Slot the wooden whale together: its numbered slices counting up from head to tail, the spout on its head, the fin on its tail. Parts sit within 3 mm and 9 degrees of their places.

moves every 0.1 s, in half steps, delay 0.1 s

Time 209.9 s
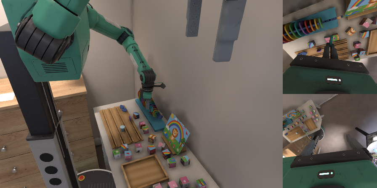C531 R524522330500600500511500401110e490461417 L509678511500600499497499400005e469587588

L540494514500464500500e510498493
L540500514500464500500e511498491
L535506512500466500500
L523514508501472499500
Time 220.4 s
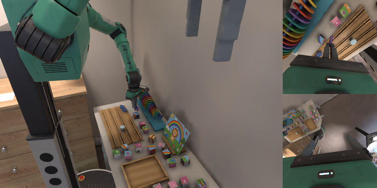C531 R524522330500600500511500401110e490461417 L487687526500600499443500418005e457582599

L544470478500462500500
L546472478500462500500
L545476480500464500500
L546478478500464500500
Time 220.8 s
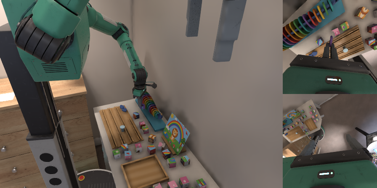C531 R524522330500600500511500401110e490461417 L496681521500600499467499406005e461582596

L546482478500462500500
L548484477501462499500
L549486478501462499500
L551488477499462499500e529508473
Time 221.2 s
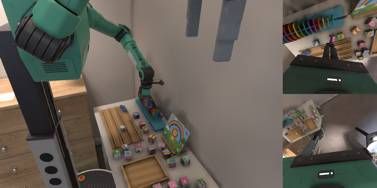C531 R524522330500600500511500401110e490461417 L507678517500600499494499400005e466585592

L548494477499464499500
L549500478500464500500
L542508480500466500500
L531514486501472499500
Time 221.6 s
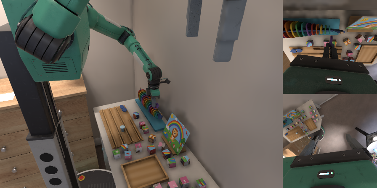C531 R524522330500600500511500401110e490461417 L517677512500600499521499402005e471587586

L515522493501480499500
L506524497
L500520500
hold
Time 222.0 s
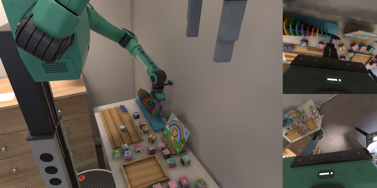C531 R524522330500600500511500401110e490461417 L522681510500600499535500406005e473591582

hold
L497498500
hold
L497506500
L496518499
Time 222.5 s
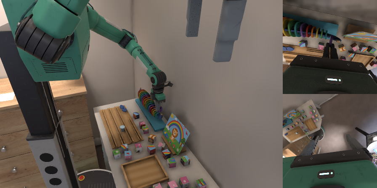C531 R524522330500600500511500401110e490461417 L522682510500600499535499406005e473591581

L496530499
L496538499
L497536500
L497526500
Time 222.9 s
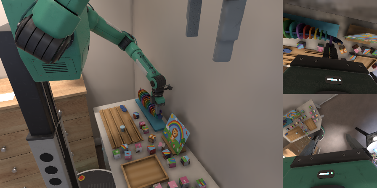C531 R524522330500600500511500401110e490461417 L522689510500600500535499406005e472594579

L497518500
L499510501
L499506501
L499508499
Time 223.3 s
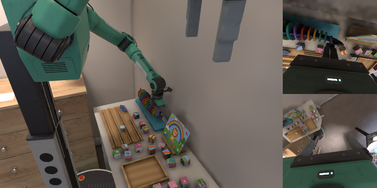C531 R524522330500600500511500401110e490461417 L522692510501600500535499406005e472596578

L499508499
hold
hold
hold
L497510500e506500494
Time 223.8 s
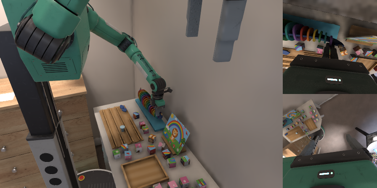C531 R524522330500600500511500401110e490461417 L522693510500600500535500406005e472596578

L497520500
L497522500
L497518500
L497512500
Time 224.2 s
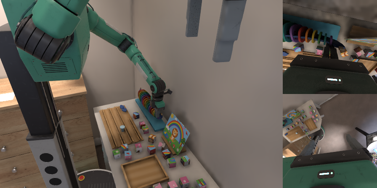C531 R524522330500600500511500401110e490461417 L522696510500600500535499406005e472597577

hold
hold
hold
L497502500
L497500500499500501510
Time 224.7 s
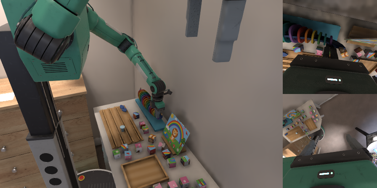C531 R524522330500600500511500401110e490461417 L522696510501600500535499406005e472597576

L497500500499500501507
hold
hold
L497494497
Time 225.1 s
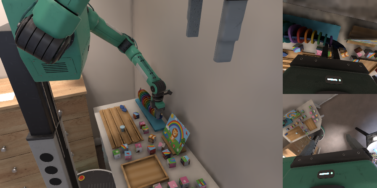C531 R524522330500600500511500401110e490461417 L522697510500600499535499406012e472597576

L497484497
L497470497
L487452499
L469444495500500500505
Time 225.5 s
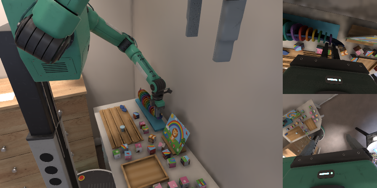C531 R524522330500600500511500401110e490461417 L522693509500600499535499406012e472596577

L433458491e482486530
L402482485500500500518e469498529
L385502483e462512522
L382512480500500500515e458520515
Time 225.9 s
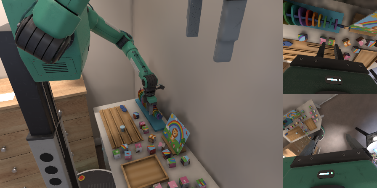C531 R524522330500600500511500401110e490461417 L507686507500600499535499406031e468594584

L385520483e458524509
L388528483500500500504e458526503
L394536483e459530499
L399544483e460532492
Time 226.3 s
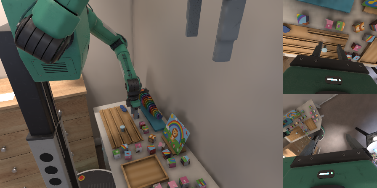C531 R524522330500600500511500401110e490461417 L483691504500600499535499406050e459598586

L418552487e467532488
L439556491
L465548496
L483534497
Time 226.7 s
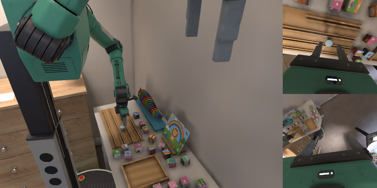C531 R524522330500600500511500401110e490461417 L468702501500600499535499406050e451605584

L496518499
hold
hold
hold
L497506500
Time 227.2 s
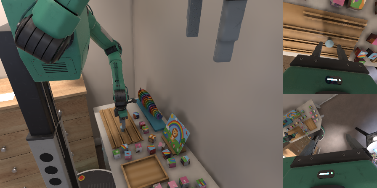C531 R524522330500600500511500401110e490461417 L467705501500600499535499406050e450607583

L497516500
L497526500
L497528500
L497524500
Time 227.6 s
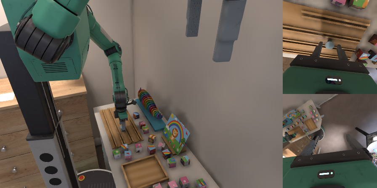C531 R524522330500600500511500401110e490461417 L467709501500600499535499406050e449608582

L499518499
hold
hold
hold
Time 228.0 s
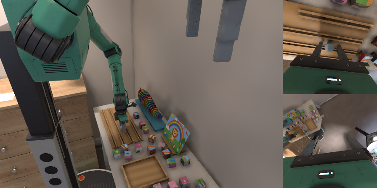C531 R524522330500600500511500401110e490461417 L467712501500600499535499406050e449610580

L499500501500500500460
L499500501500500500460
L497498500500500500460
hold
L499492499
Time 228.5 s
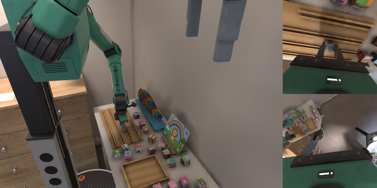C531 R524522330500600500511500401110e490461417 L467712501500600499535499406030e448610580

L500480500e509490506
L501458507e510478518
L504434518e507466535
L510420538e500452551
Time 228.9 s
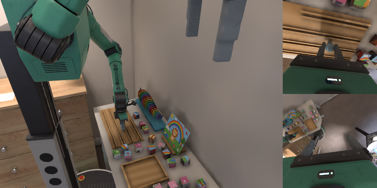C531 R524522330500600500511500401110e490461417 L467708502500600499535499406030e449608582

L516420561e495438562
L523428579e488428567
L526438590e482424567
L528448594e477424561
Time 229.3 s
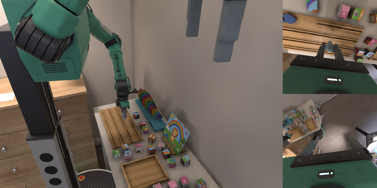C531 R524522330500600500511500401110e490461417 L471691516500600499535499406030e447591598

L529456599e474424555
L531460600e471426550
L532466602e469430543
L531470603
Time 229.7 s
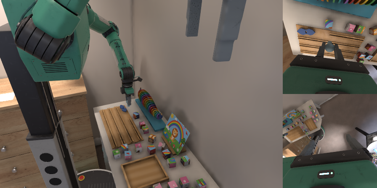C531 R524522330500600500511500401110e490461417 L477683534500600499535499406030e442579607

L532474604
L532476604
L532480604
L532482604501500499500
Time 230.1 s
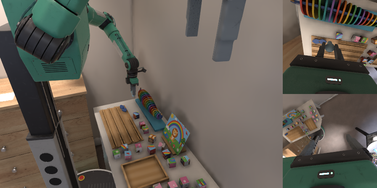C531 R524522331500600500511500401110e490461417 L484677556500600499535499406030e435567613

L531486606
L531490600
L529496590
L523504579e504492501
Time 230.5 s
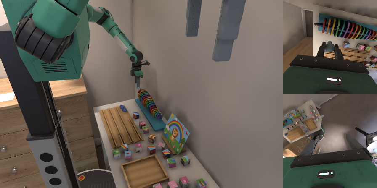C531 R524522331500600500511500401110e490461417 L491675578501600499535499406030e430560616

L519514566e513498498
L513520547
L506524520
L500520503
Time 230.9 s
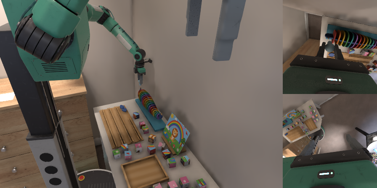C531 R524522331500600500511500401110e490461417 L496678593501600499535499406030e431559616

L497510497
hold
hold
hold
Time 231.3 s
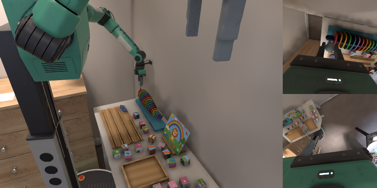C531 R524522331500600500511500401110e490461416 L496681593501600499535499406030e432561616

hold
hold
L500496497
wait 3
L499506499
L499514501
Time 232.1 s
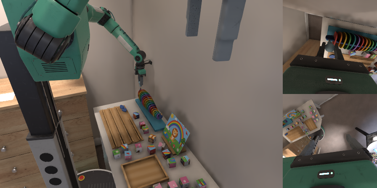C531 R524522331500600500511500401110e490461417 L496681593501600499535499406030e432561616

L499516501
L497512500
L499508499
L499506499
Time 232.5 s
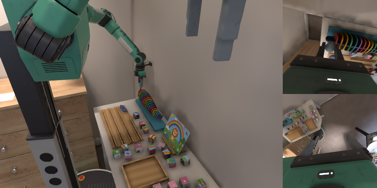C531 R524522331500600500511500401110e490461417 L496684594500600499535499406030e433562615

hold
hold
hold
L497504497
L497508497
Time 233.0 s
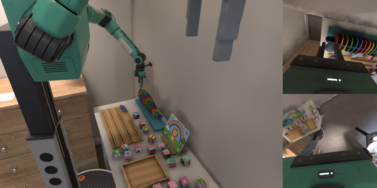C531 R524522331500600500511500401110e490461417 L496685594501600499535499406030e433563615

L497510497
L497512497
L497514497
L499512499
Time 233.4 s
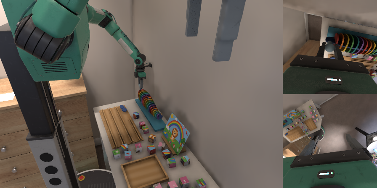C531 R524522331500600500511500401110e490461417 L496687594501600500535499406030e434564614

L497508497
hold
hold
L497504497
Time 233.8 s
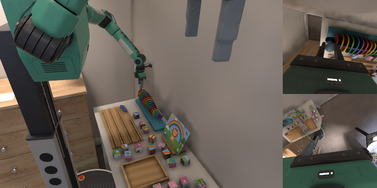C531 R524522330500600500511500401110e490461417 L496687594501600500535499406030e434565614

L497502497500500500512
L497500497
hold
hold
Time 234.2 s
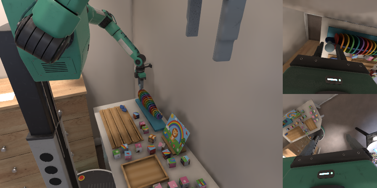C531 R524522331500600500511500401110e490461417 L496688593501600499535499406042e434565614

L499494499
L499484499
L497470497500502500500
L494456494500506500500
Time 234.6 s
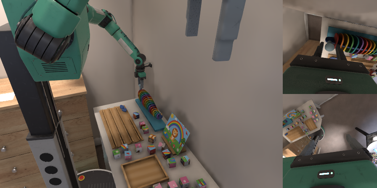C531 R524522331500600500511500401110e490461416 L496685594501600500534499406042e433563615

L489452489500514500500
L476466476500524500500
L466486464500534500500
L457502458500538500500
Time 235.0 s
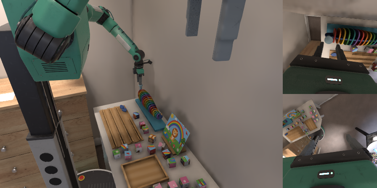C531 R524522331500600500511500401110e490461417 L493678590501600499522499403042e430559616

L457508458500538500503
L459512459500538500500
L459516459500540500500
L460520461500540500500
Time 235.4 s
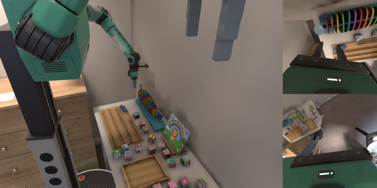C531 R524522331500600500511500401110e490461417 L485680582501600499494499400045e427559617

L460522461500540500503e508510497
L460522461500538500500e513512496
L461524462500538500500
L463528464500538500500
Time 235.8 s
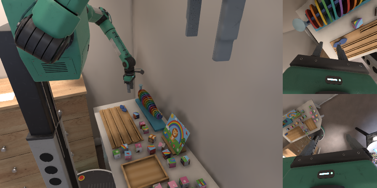C531 R524522331500600500511500401110e490461417 L476685574501600499466500406048e428561616

L463530464500540500504
L466532466500540500500
L466536469500538500500
L469540472500538500500
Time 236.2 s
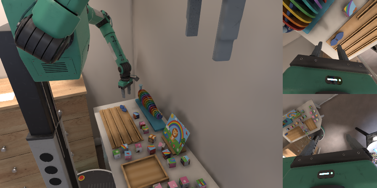C531 R524522331500600500511500401110e490461417 L469692568500600499441499420052e430565615

L471542472500540500500
L476546476500540500500
L480546480500538500500
L484546485500534500500
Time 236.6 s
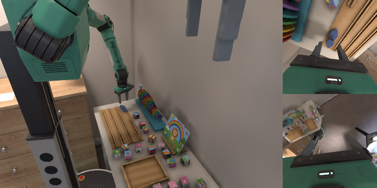C531 R524522331500600500511500401110e490461417 L464702562500600499420499440052e433572612

L491542492501530499500
L496532496501522499500e524522484
L497522497500512500500
L499510499
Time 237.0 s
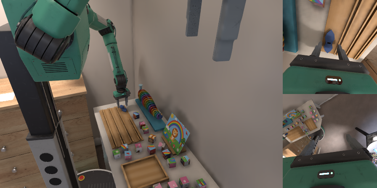C531 R524522331500600500511500401110e490461417 L462710561500600499410500456052e437578609

hold
hold
hold
L500500500500498500500
L503502500500496500500
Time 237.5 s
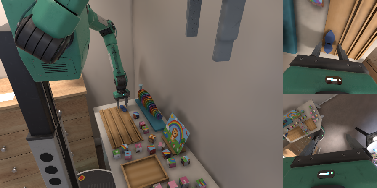C531 R524522331500600500511500401110e490461417 L462711561500600499410500457052e438579608

L504508499500496500500
L503514497500496500500
L501516499500496500500
L499514499
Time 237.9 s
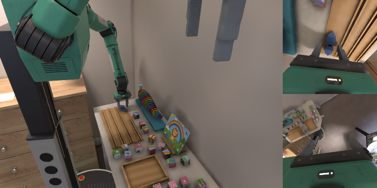C531 R524522331500600500511500401110e490461417 L463714561500600499411499454052e439580607

hold
hold
hold
L497498500501500499460
L499498499501500499460
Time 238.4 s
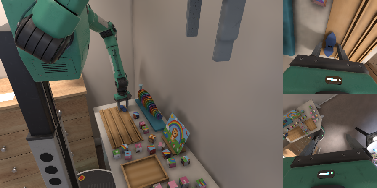C531 R524522331500600500511500401110e490461417 L463715561500600499411499454052e439582606

L499498499500500500460
L499498499500500500490
L499492499500500500490
L499480499500500500490
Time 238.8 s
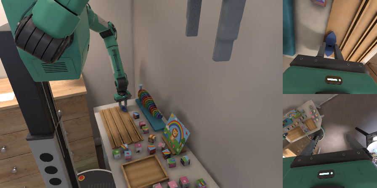C531 R524522331500600500511500401110e490461417 L463715561500600499411500454029e439582606

L500464497500494500500
L504448493500484500500
L515436484500474500500
L531430471500466500500
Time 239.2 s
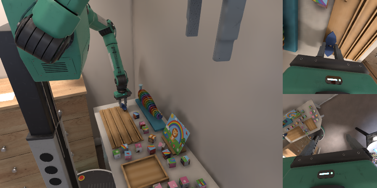C531 R524522331500600500511500401110e490461417 L464709561500600499414500449029e437578609

L541430461500462500500
L550436454500462500500
L559444449500462500500e531500491
L563452444500462500500
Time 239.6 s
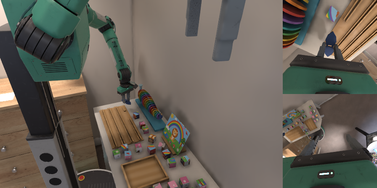C531 R524522331500600500511500401110e490461417 L472695554500600499430500429029e437574611

L565458443500460500500
L563462441500460500500
L566466439500462500500
L567470440500462500500
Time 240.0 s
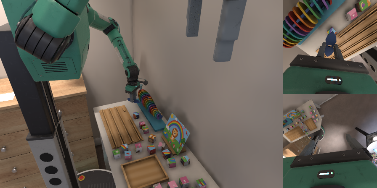C531 R524522331500600500511500401110e490461417 L485686542500600499453499412029e445576607

L567474440500462500500
L567476440500462500500
L569478439501462499500e559526457
L570482440501460499500e560524453
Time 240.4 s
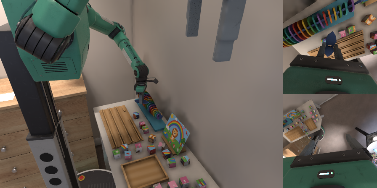C531 R524522330500600500511500401110e490461417 L500680529500600499480499402029e455582600

L572486439500460500500
L572488439500462500500
L567492440500464497500
L565496443500464497500
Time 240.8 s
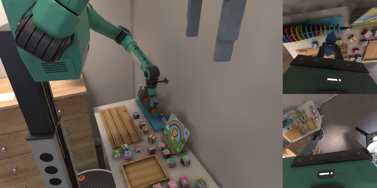C531 R524522330500600500511500401110e490461417 L515677517500600499508499400029e466588589

L555506450500468500500
L543514461500474500500
L525522477500482500500
L510524490
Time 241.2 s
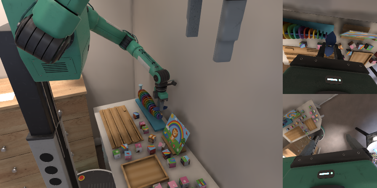C531 R524522330500600500511500401110e490461417 L527678506500600499531500405029e474594578

L500520497
hold
hold
L499498501
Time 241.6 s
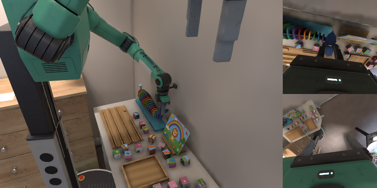C531 R524522330500600500511500401110e490461417 L529683505500600499535499406029e475596575

hold
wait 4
L496504501
L494508503
L493510501e503500497
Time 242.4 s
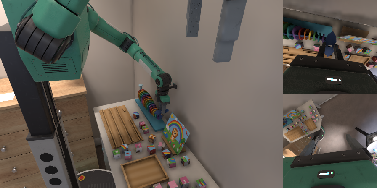C531 R524522330500600500511500401110e490461417 L529683505500600499534499406029e474596575

L494510500
L497508500
hold
L499502501
